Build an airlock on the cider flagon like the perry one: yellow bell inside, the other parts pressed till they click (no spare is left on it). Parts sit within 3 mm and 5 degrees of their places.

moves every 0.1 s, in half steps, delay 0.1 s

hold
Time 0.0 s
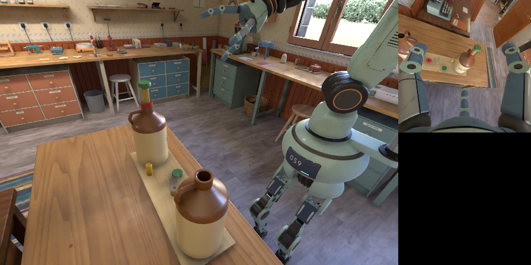C534 R516518408420552470469507595142t500418647i571541647m429541647e647467400

E502502
E506505
E508506
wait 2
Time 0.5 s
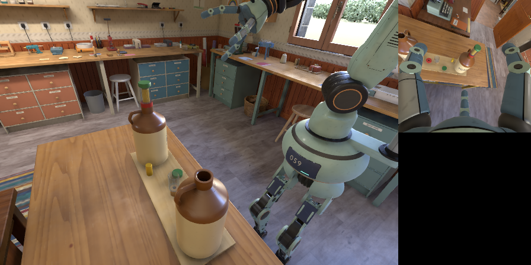C534 R516518408420552470469508595142t500418647i571541647m429541647e647467400

hold
hold
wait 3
B504500500
B515499500
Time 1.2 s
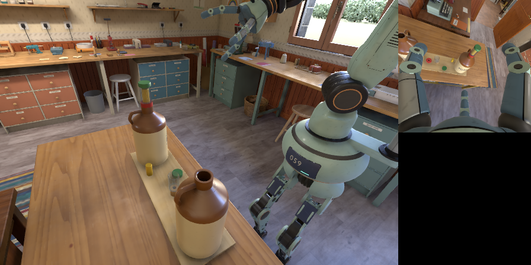C534 R516518408420552470469508595142t500418647i571541647m429541647e647467400

B529499500
B538498500
B534498500
B520499500
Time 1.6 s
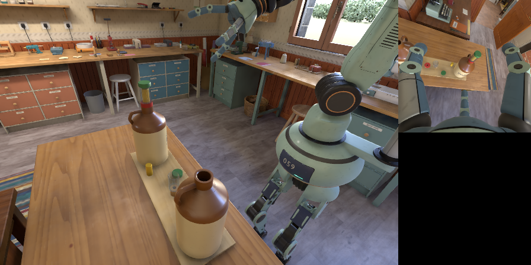C534 R502518400420552470469507595142t500418647i571541647m429541647e635467393

hold
hold
hold
hold
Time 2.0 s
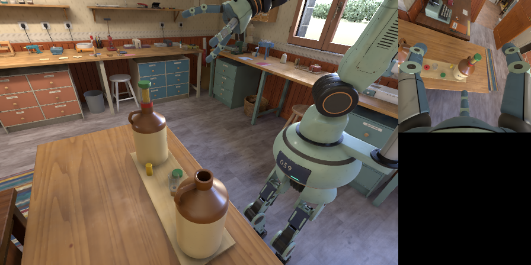C534 R503518400420551470469508595142t500418647i571541647m429541647e634467392

hold
hold
hold
hold
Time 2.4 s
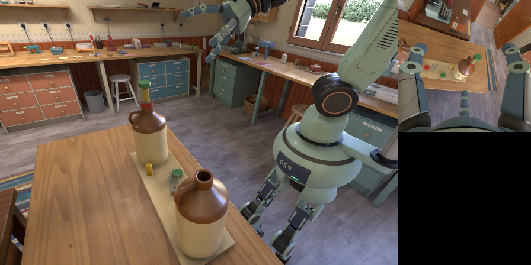C534 R502518400420552470469508595142t500418647i571541647m429541647e634467392

hold
R488516486517482500500t500507500i494497500m506497500
R477534470533462497500t500512500i490494500m510494500
R469544461542452498500t500511500i490494500m510494500
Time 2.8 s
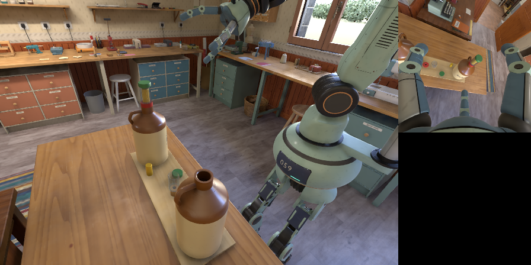C534 R500521397425556466457496590135t500425647i565538647m435538647e629466395

R469550456547446498500t500509499i491495499m509495499
R473554455548442500500t500506500i491495500m509495500
R476556456544440502500t500505500i490495500m510495500
R479556459541440500500t500505500i490494500m510494500
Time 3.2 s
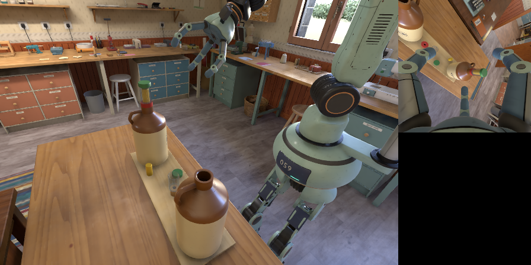C534 R494534386441570459424469557110t500435647i554531647m446531647e614465399

R481558458539438501500t500507500i490494500m510494500
R483560457538436502500t500508500i490494500m510494500
R485562458536436503500t500508500i490494500m510494500
R485564458536436503500t500508500i490494500m510494500
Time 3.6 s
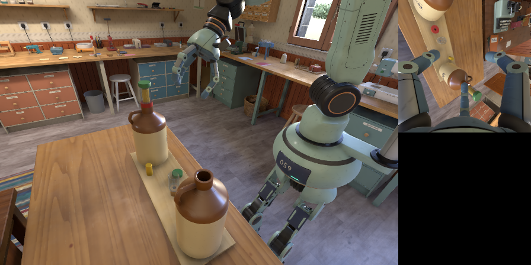C534 R491548377460582458409458505086t500443647i542524647m458524647e598467400

R488564460534434504500t500508500i490494500m510494500
R490564459532432504500t500509500i496497500m504497500
R491564463529434503500t500511500i495497500m505497500
R494566464529434501500t500512500i496498500m504498500
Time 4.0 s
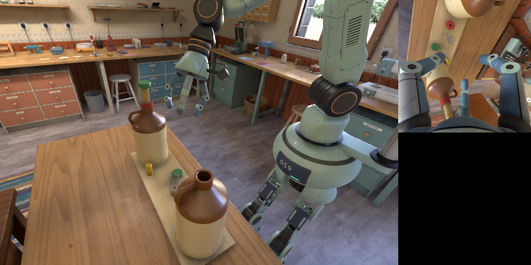C534 R489562368478591465423462449067t500454647i534519647m466519647e583472398

R496566463527434502500t500504499i493497498m507496498
R498568462527430502500t500518495i475486490m525486490
R496566465524432501500t500505499i494496498m506497498
R496564465522434500500t500518495i483490493m517490493
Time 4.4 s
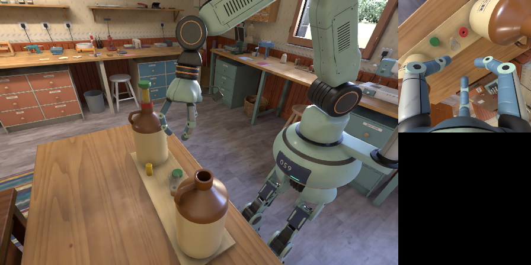C534 R489578360493597476461475411031t500470644i517510642m483510642e570479392

R499562466522436500500t500495503i513507505m487508505
R501554471519442499500
R501540480513456499500
R500522489506476500500
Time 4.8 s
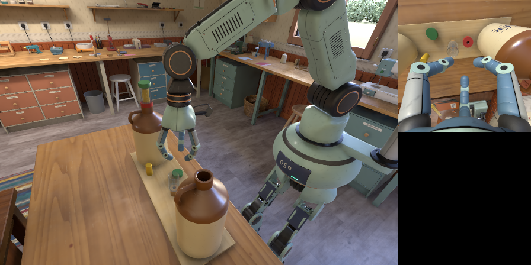C534 R489590354501599489503489401050t500466647i528516646m472517646e562486385

Rt500499500
Ri501501500
hold
R500502500
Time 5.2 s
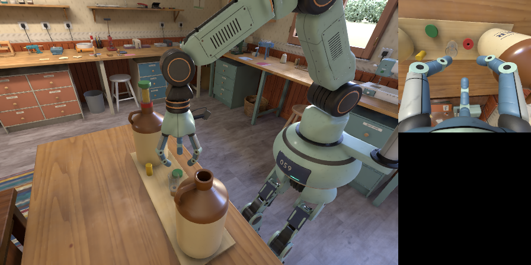C534 R489591354502599490506490401054t500465647i530517647m470518647e561487385

R504520494
R509544485
R513572479
R514592477
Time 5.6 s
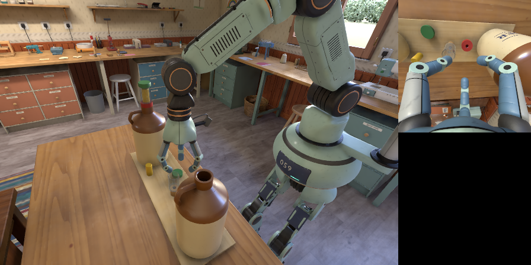C534 R491600351502599490506490401054t500465647i530518647m470518647e559490382

R511594480
R507588486
R503566492499498503500
R503546497
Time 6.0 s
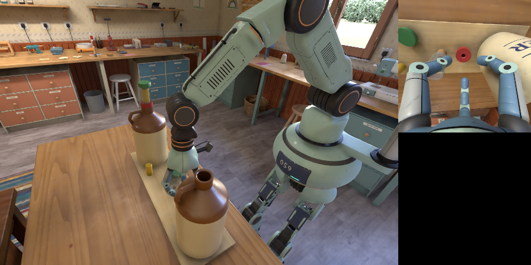C534 R493619348501599490506490401054t500465647i530518647m470518647e552498378

R502520499500500500500
R501506502
hold
hold
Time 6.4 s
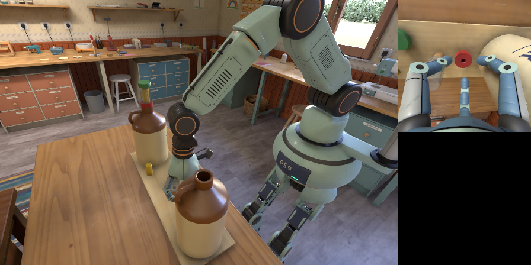C534 R493622348501599490506490401054t500465647i530518647m470518647e551499378

R500512500
R500526500
R500532500
R500530500
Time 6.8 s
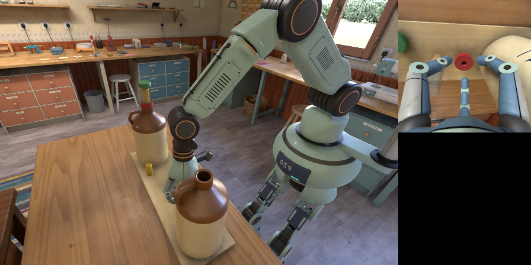C534 R493626348501599490506490401054t500465647i530518647m470518647e549502377

R500522500
R500514500
hold
R500502500
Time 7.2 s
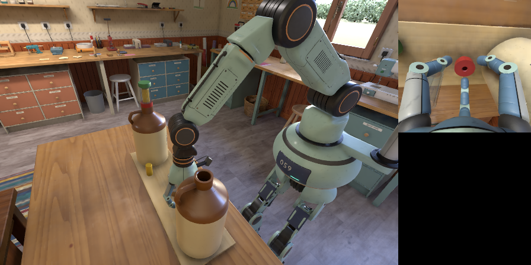C534 R493630348501599490506490401054t500465647i530518647m470518647e548504376

Rt500506500i495497500m505497500
Rt500505499i495497499m505496499
Rt500520493i476486490m524486490
Rt500505500i496497500m504497500
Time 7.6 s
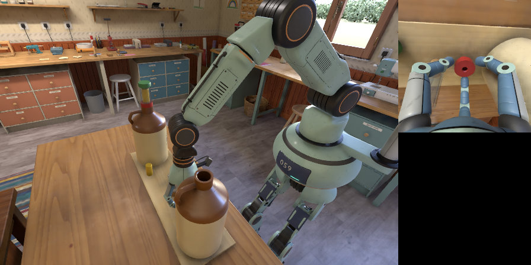C534 R493630348501599490506490401038t500472645i523513645m477513645e548504376

Rt500499501i501500501m499501501
Rt500516494i479488490m521488490
R500502500t500533481i460478469m540477469
Rt500541472i454474455m546474455
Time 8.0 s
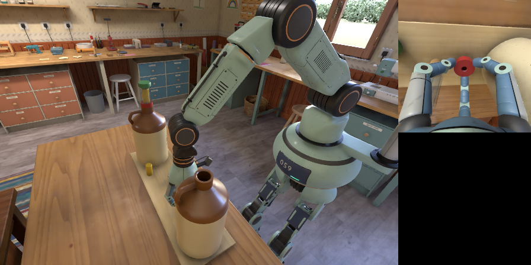C534 R493630348501599490506490401035t500474645i522512645m478512645e548504376

Ri455475456
Rt500539473i456475458m545474456
Rt500538474
R500498500
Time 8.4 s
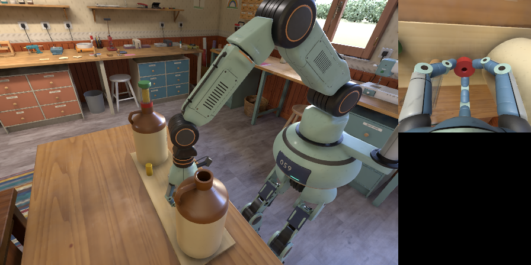C534 R493630348501599490506490401033t500475644i520512644m479513645e548504376

hold
hold
hold
R499472503
R499438503
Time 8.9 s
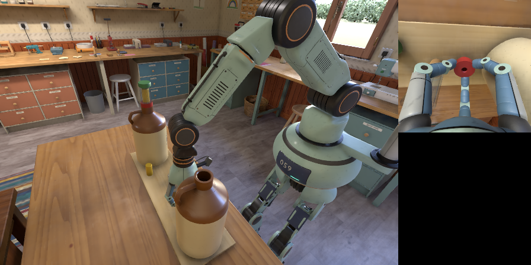C534 R493629348502599490506490401033t500475644i520512644m479513645e549502377

R499406503
R499386503
R503376497
R504372490m544472456
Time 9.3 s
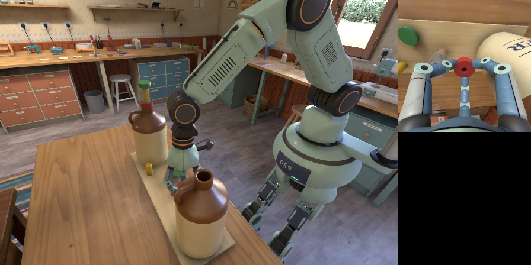C534 R492607348501599490506490401033t500475644i520512644m479513645e559490381

R510376481502500499500
R514382471504500498500
R521384457504500500500
R529392443
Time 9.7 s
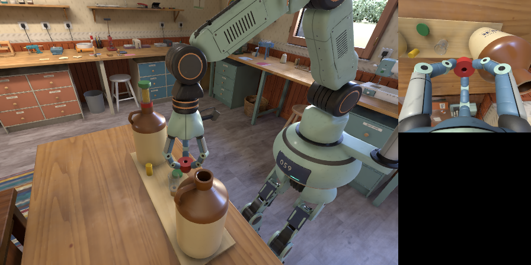C534 R495579343501600491507491401033t500475644i520513644m478513645e569482382

R535414432504500498500
R536434425
R531460433502500499500
R523480452
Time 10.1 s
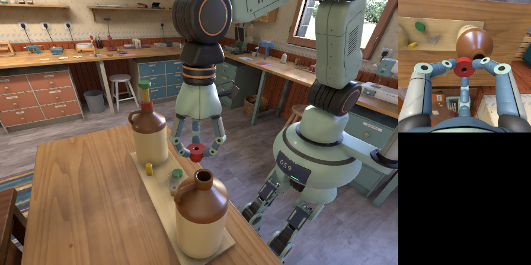C534 R503562328501600493507493400033t500475644i520513644m478513645e574480378

R512494476500500500500
R503498492
hold
hold
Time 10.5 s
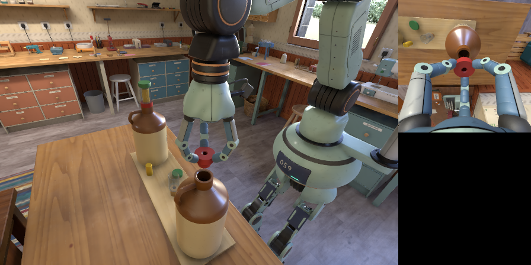C534 R505560323501600494506494400033t500475644i520513644m478513645e575481377

R502520499
R503538497
R501538497
R500528500499500503500i457474460m545472455
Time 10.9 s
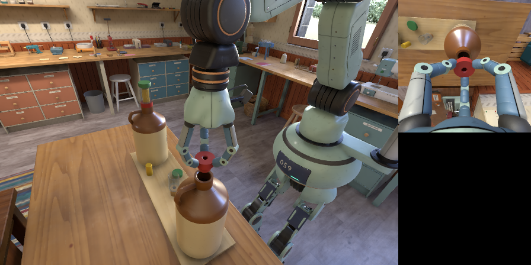C534 R506565323501600494506494400033t500475644i520513644m478513645e574481376

R501522502
R500516500
R500516500
R500518500
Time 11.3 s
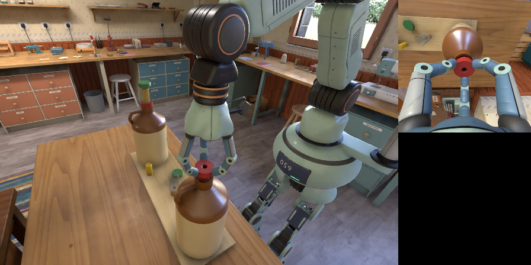C534 R506570323500600493506493400033t500475645i520513644m478513645e574482376

R500520500
R500520500
R500522500
R499530498
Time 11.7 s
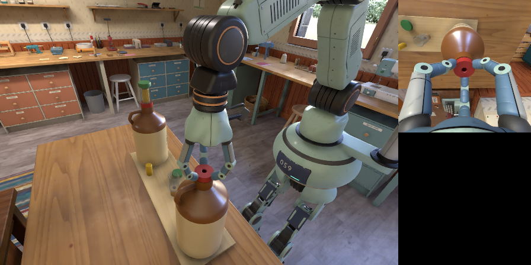C534 R506573323499600493506493400033t500475644i520513644m478513645e573482375

R499538498i457474458m545474457
R499542498
R499542498
Ri458474461
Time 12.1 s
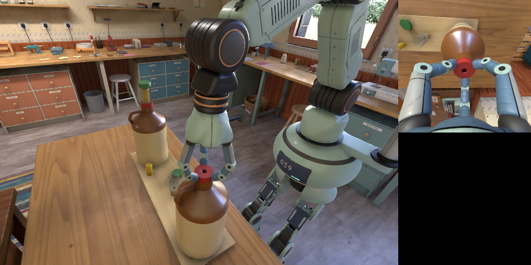C534 R506573323499600493507493400033t500476643i519513643m479514644e573482375

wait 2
R498524496
R498508496
R498502496
R499498498
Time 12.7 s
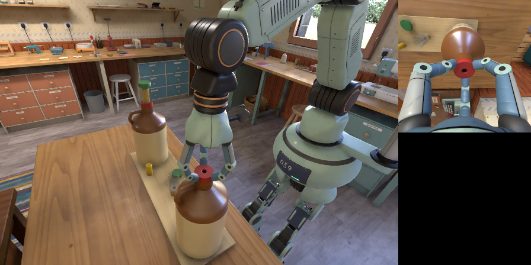C534 R506573323500600494506494400033t500476644i520513643m479514645e573482375

R499496498
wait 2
R499500498
R499502498t500530483i465479473m537477471
Rt500511496i486492494m515491494
Rt500499500i500500501m499500500
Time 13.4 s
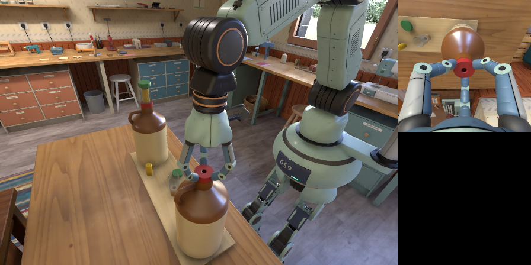C534 R506573323500600494506494400034t500475644i520513644m479514645e573482375

Rt500497500i502501500m498502500
R498502501t500496500i503502500m497503500
hold
Rm498501500
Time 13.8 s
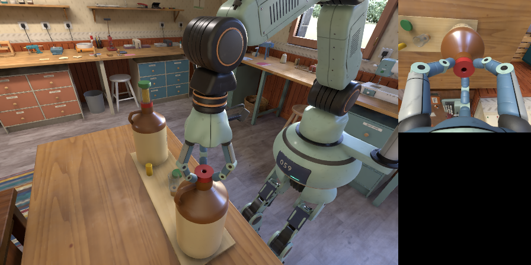C534 R506573323500600493506493400042t500470644i523514644m476516646e573482375

R500496500t500502500m500499500
R500478500i499500500m501499500
R501460502t500501500i501501500m499500500
R494456511502504499500t500498501i503501501m497501500
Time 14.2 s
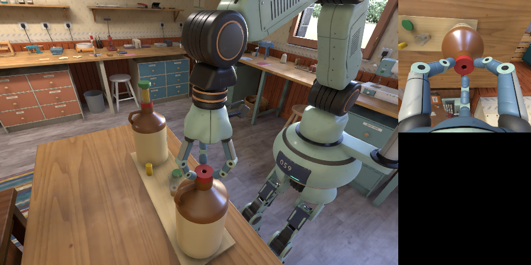C534 R506568323500600493506493400041t500472644i523515644m475516646e574481376

R485464526502510499500t500496502i504502502m496501501
R470484549504518498500t500496502i504501502
R458506571504524498500t500497501i503501501
R450530583504530500500m499500500
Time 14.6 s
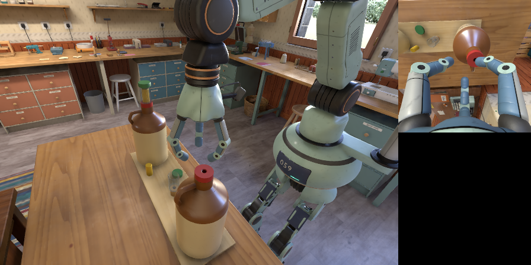C534 R499564333500600495494496400049t500468646i528516646m472517646e572481379

R447550588506532500500i502501500
R453568580506530500500t500499500m499500500
R458580571504526500500
R466592559504516500500
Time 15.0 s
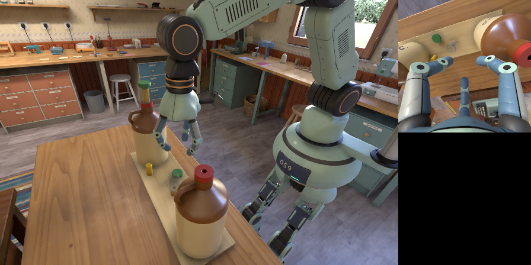C534 R489579351500600499471499404051t500466646i529517646m471517646e564485383

R472602548
R479602534
R489594520
R495574509
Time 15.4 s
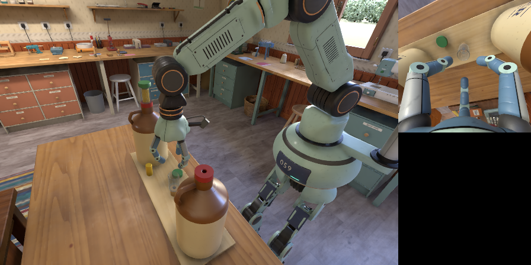C534 R484601360500600500469501405052t500466646i529517646m471517646e555493383

R499552503
R501528502
R500508500498500501500
hold
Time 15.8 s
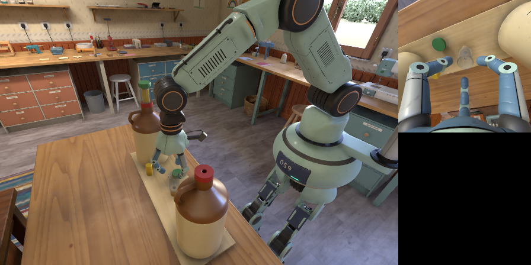C534 R484608360500600500469500405052t500466646i529517646m471517646e552496382

hold
R499514498
R498528496
R498536496
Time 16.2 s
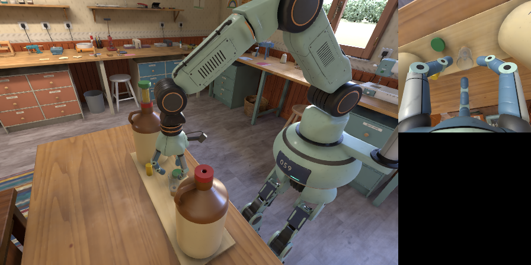C534 R484611360500600500469500405052t500466646i529517646m471517646e551497382

R499534498
R500526500
R500516500
hold
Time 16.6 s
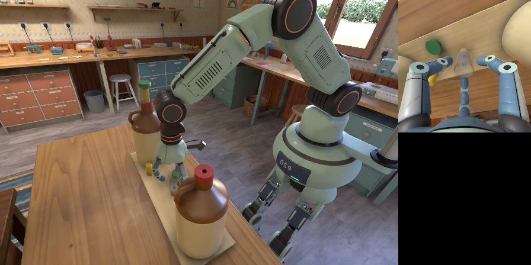C534 R483617359500600500469500405052t500466646i529517646m471517646e549500381

hold
Rt500505500i495497500m504498500
Rt500510500i491495500
R500502500t500504500i495497500
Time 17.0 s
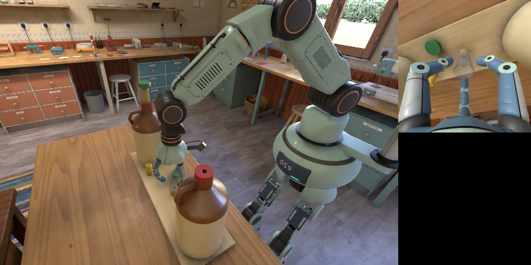C534 R483617359500600500469500405044t500471646i526515646m473515646e549500381

Rt500505500i496497500m504498500
R500500500i497498500m504498500
Rt500503500m504498500
Rt500505499i494496498m506497498
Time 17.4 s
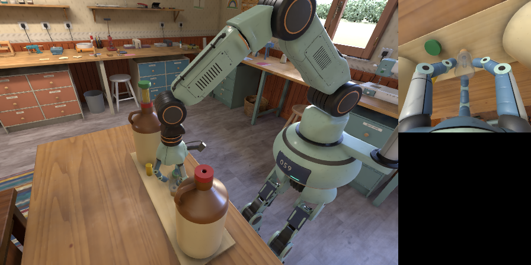C534 R483617359500600500469500405036t500475647i522513647m477514647e549500381

Rt500515494i481489490m518489491
Rt500523488i472484482m528484483
Rt500519491i476487486m523486487
Rt500516493i479488489m521488489
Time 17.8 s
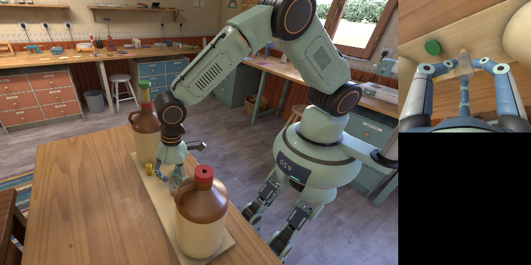C534 R483617359500600500469500405032t500477646i520512646m478513646e549500381

Rt500515493i480488489m520488489
hold
Ri480489490m520489490
hold
R500494500
R500472500i479488489m521488489
R500446500
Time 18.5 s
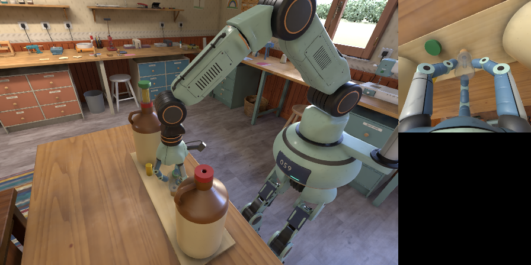C534 R483616359500600500469500405032t500477646i520512646m478513646e550499381

R503434497
R507430491
R512414478
R519396466i480489489m520489490
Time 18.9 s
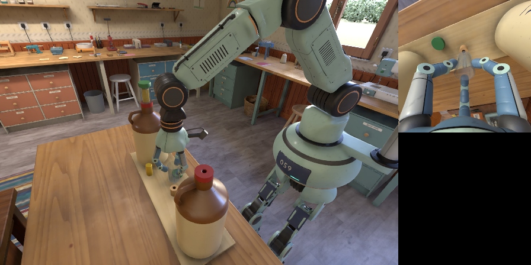C534 R484601358500600500469500405032t500477646i520512646m478513646e557492382

R525388460
R527388455
R529392449
R532396446
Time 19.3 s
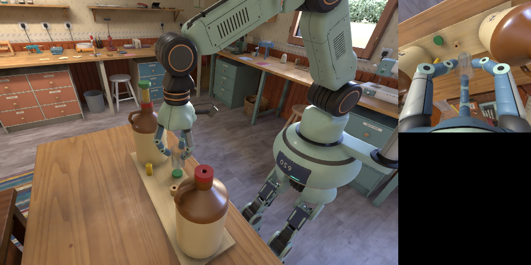C534 R490576349500600500469500405032t500477646i521512646m478513646e567484382

R536396440
R538402435
R542418429
R542436429
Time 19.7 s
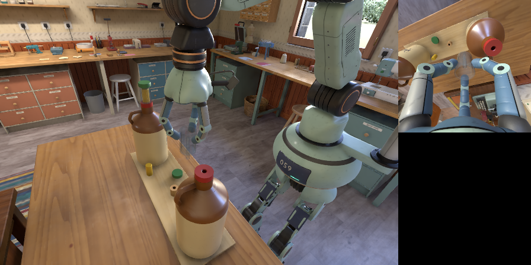C534 R498554335500600500469500405032t500477646i521512646m478513646e573481379

R535462438
R525484455
R512496478
hold
